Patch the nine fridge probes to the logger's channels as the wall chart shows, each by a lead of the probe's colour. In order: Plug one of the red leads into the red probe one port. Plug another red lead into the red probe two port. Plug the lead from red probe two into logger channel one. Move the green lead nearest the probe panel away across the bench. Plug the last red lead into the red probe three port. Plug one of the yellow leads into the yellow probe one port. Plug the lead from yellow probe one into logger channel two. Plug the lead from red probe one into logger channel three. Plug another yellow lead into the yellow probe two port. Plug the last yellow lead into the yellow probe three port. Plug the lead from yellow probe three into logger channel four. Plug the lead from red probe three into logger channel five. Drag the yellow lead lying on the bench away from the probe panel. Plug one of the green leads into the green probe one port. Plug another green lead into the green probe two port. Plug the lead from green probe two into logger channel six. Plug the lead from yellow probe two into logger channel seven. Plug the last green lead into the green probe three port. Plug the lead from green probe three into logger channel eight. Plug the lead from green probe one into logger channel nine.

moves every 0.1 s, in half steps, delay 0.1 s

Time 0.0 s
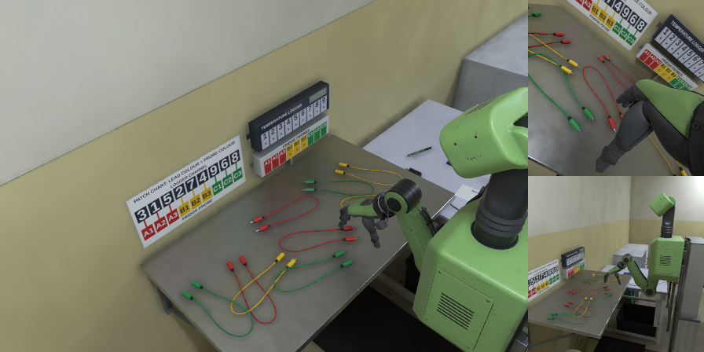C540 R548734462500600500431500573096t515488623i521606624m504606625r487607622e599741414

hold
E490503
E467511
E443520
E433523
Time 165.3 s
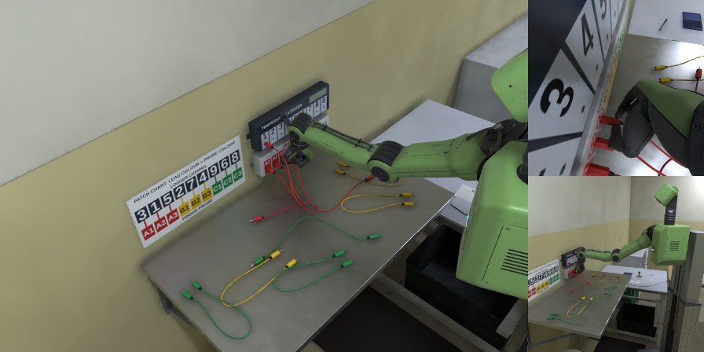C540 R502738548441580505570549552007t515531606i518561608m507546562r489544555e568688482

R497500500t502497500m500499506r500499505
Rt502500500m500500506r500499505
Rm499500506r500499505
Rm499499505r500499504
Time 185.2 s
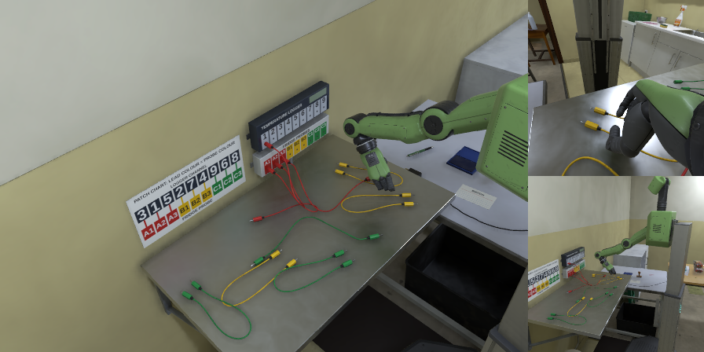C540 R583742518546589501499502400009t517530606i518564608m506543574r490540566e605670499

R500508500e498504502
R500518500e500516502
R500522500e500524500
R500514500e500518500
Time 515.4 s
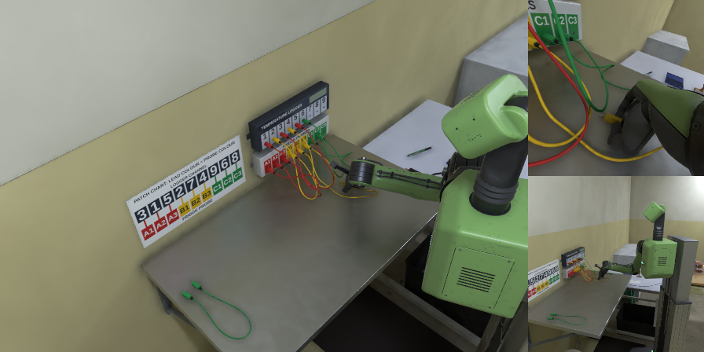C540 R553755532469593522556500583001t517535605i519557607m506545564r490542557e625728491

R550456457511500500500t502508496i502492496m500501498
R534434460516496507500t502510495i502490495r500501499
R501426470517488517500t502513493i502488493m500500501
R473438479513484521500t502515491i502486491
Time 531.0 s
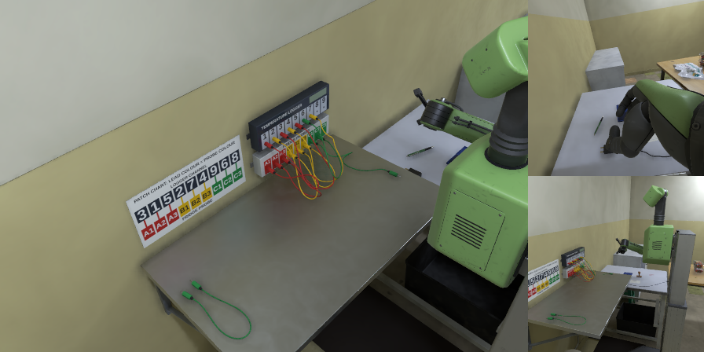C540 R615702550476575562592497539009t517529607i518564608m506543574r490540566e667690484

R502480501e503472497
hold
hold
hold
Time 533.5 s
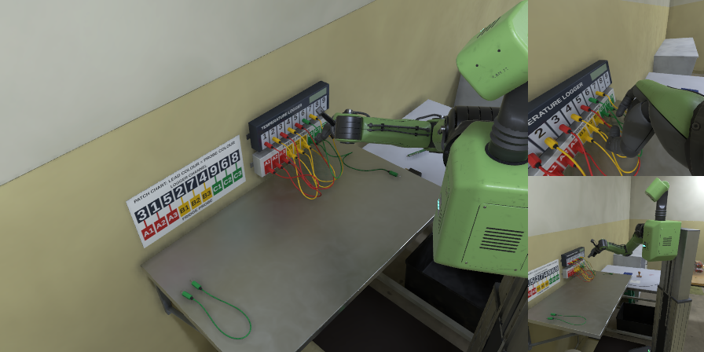C540 R520698528444575536552498586009t517529607i518564608m506543574r490540566e597687505

B500500587
B500500589
B500500588
B500500588
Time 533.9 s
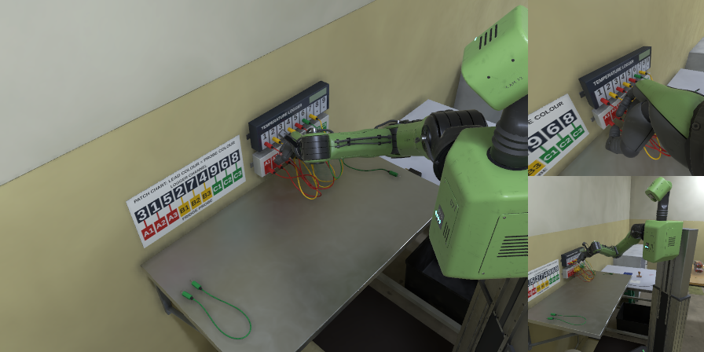C540 R488698503437575520528498596009t517529607i518564608m506543574r490540566e569687500

B500500588
B500500586
B500500585
B500500582
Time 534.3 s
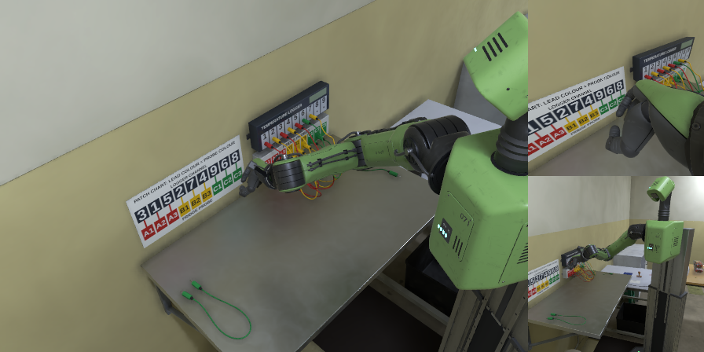C540 R464698470434575504503498600009t517529607i518564608m506543574r490540566e543687488

B500500580
B500500576
B500500572
B500500568
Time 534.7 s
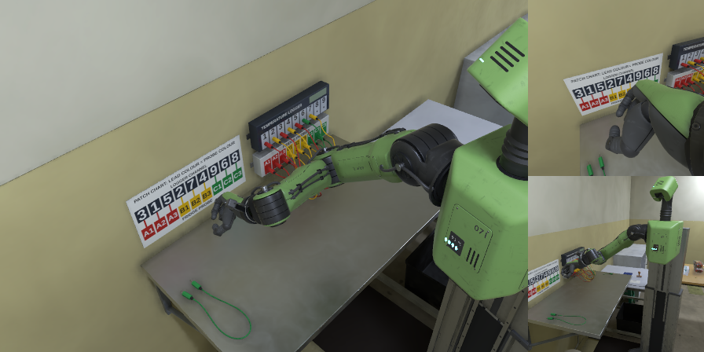C540 R450698437435575489481498598009t517529607i518564608m506543574r490540566e523687473

B500500564
B500500559
B500500554
B500500548
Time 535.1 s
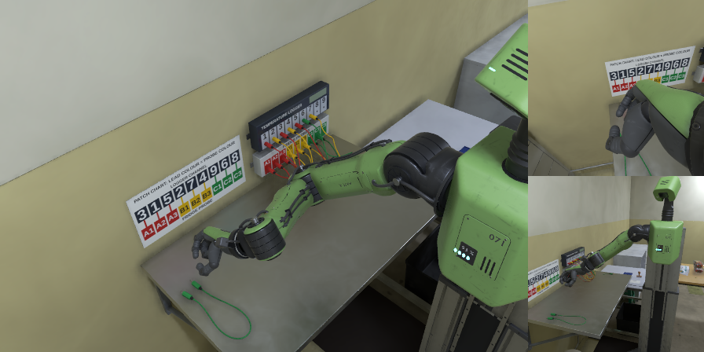C540 R444698408438575477463498593009t517529607i518564608m506543574r490540566e510687458

R502500501 B500500542
B500500536
B500500530
B500500524
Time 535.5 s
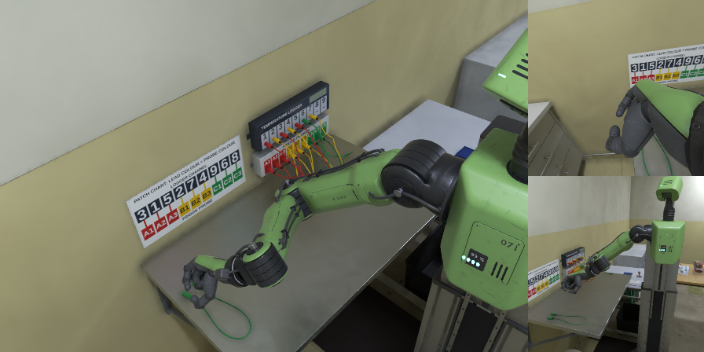C540 R443698389441575470452498588009t517529607i518564608m506543574r490540566e504687447

B500500518
R501500503 B500500511
hold
hold
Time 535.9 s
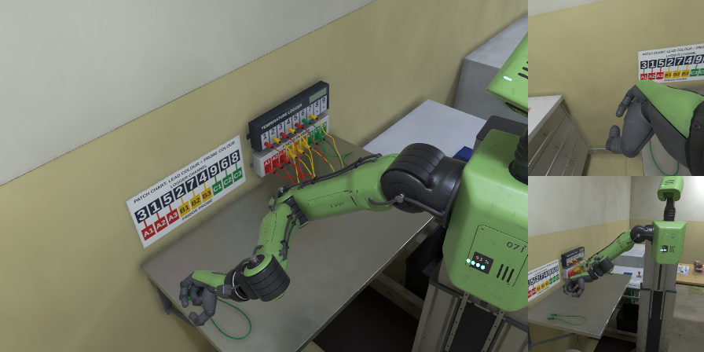C540 R444698382442575467448497586009t517529607i518564608m506543574r490540566e502686444

hold
R496518516497510498500 B500500500
R491538534492524498500
R488560555490538497500
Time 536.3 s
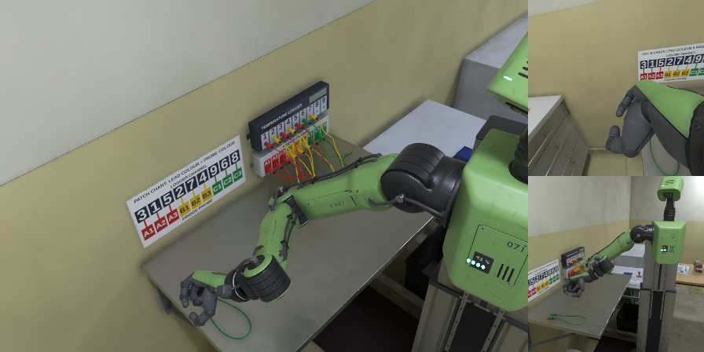C540 R443701385441575469453499588009t517529607i518564608m506543574r490540566e503686445

R490574572489546499500
R491580586491552500500
R496580594494554503500
R500576596499554502500
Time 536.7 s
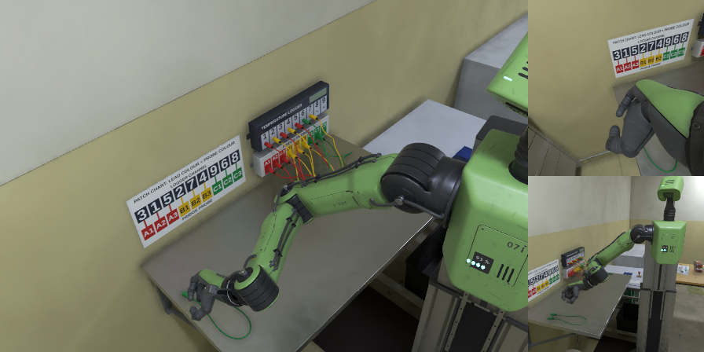C540 R440716401433573485485506599009t517529607i518564608m506543574r490540566e507688449

R501576594503554499500
R496576578504552493500
R492576560504548489500
R492564535501538487500
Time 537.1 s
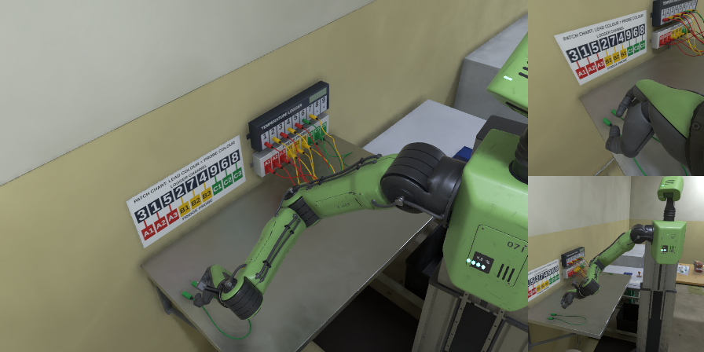C540 R440733420434574512523505597009t517529607i518564608m506543574r490540566e509693445

R495546513500526488500
R497524501499514493500
R501506498499504497500
hold
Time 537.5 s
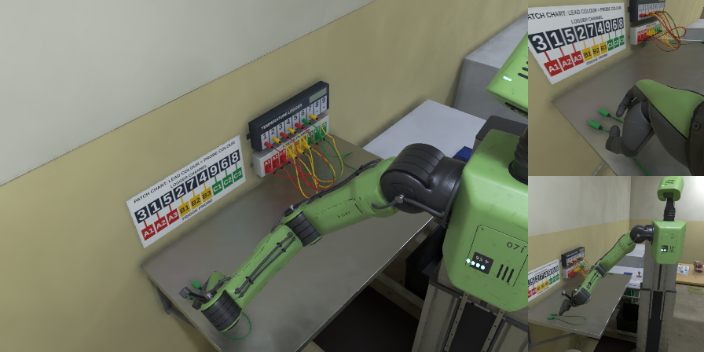C540 R439741423443579522539503592009t517529607i518564608m506543574r490540566e509696438

hold
hold
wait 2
R501498498
hold
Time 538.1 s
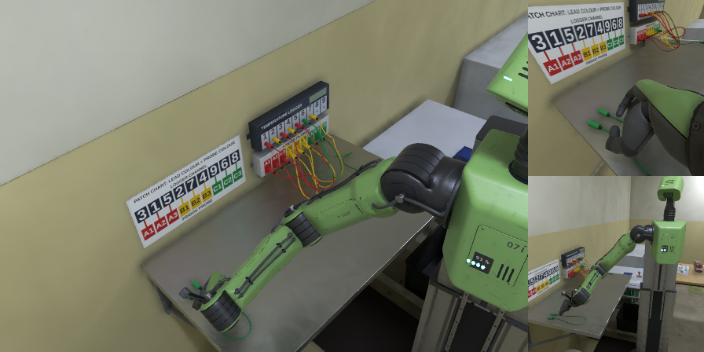C540 R439741423442579522539503592009t517529607i518564608m506543574r490540566e509696439

hold
hold
R491508504500506496500
R482518508500512491500
R475530511501518487500
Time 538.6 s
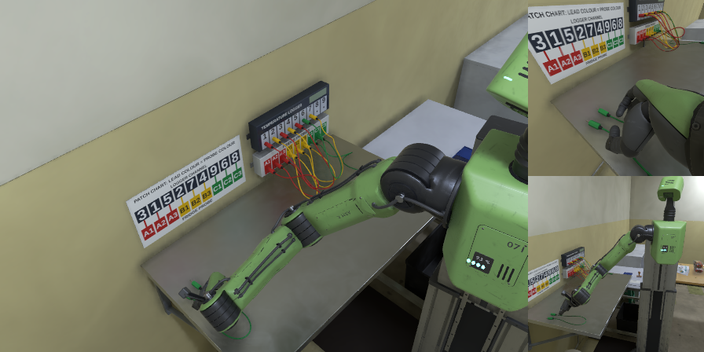C540 R438742424445580524541502591009t517529607i518564608m506543574r490540566e507697435

R474538513498520483500
R478542511496518482500
R484540509495516484500
R488534509496508491500
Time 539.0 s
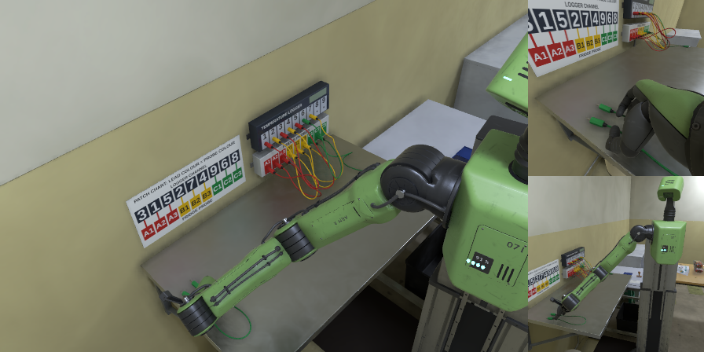C540 R434751427458586529553497585009t517529607i518564608m506543574r490540566e502696424

R485526510496502495500
R482516513496500500500
R481508514
R481504514497500501500
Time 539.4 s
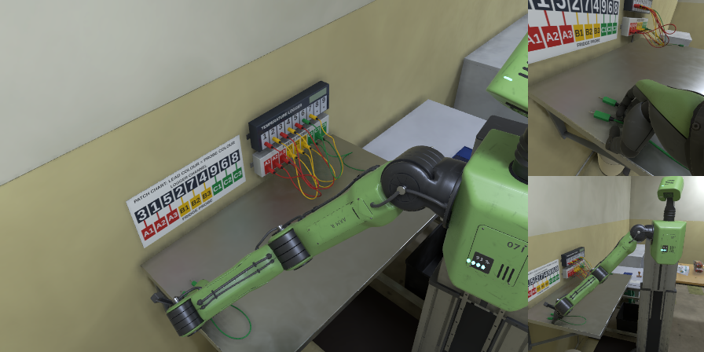C540 R431756429462588527555498583009t517529607i518564608m506543574r490540566e499695421

R483504511
R489502508
hold
hold
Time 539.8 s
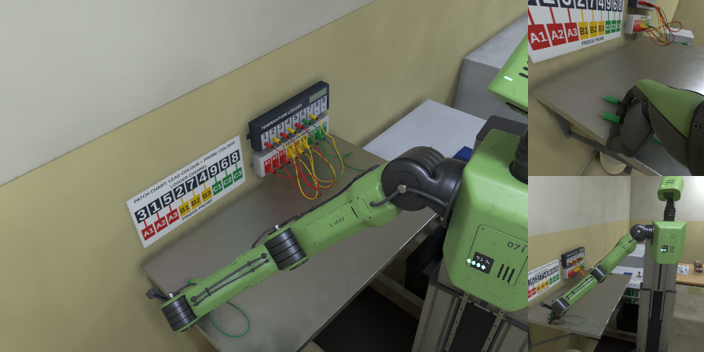C540 R428756431462589526555499583009t517530606i518564608m506543574r490540566e498694420

Rt500504500i500496500
Rt500505500i500495500
Ri500495500
Ri501495500
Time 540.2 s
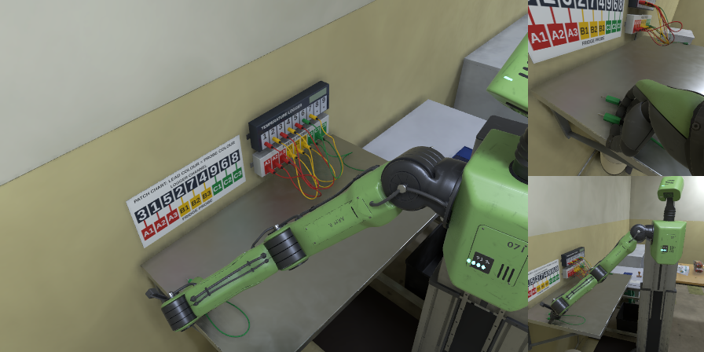C540 R427756431462589526555499584004t518533606i518560608m506543574r490540566e498694420

Rt500499499i501498499
Rt500504497i501495496m500500498r500500498
Rt501508496i501492495m500500497r500500497
Rt500504498i500496498m500500497r500500497
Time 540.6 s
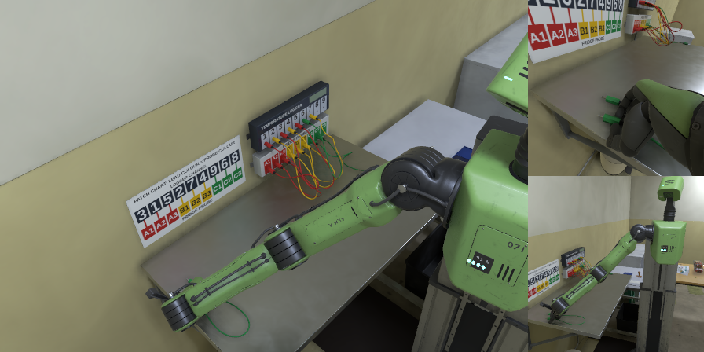C540 R428756431462589526555499583002t518533605i519558607m507544573r490540565e498694420

Rt500503499m500500497r500500497
Rm500500497r500500497
Rm500500497r500500497
Ri501496499m500500497r500500497
